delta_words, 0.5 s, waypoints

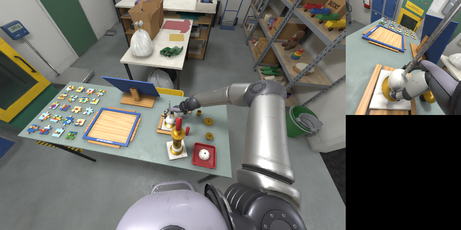R -15 612 370, -23 92 -31, -82 -1 57, 54, tips 13 6 105, 20 73 106, 5 73 105, -8 36 47. Base. Head -5 57. Camera 679, 0 84 55, 100 0 0

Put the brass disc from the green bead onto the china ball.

R right 75 up 30 away 64 tipnear 3 cw 21 tipleft 2 open 22t500488500i500511500m500511500r500498508 B500500500 E501499
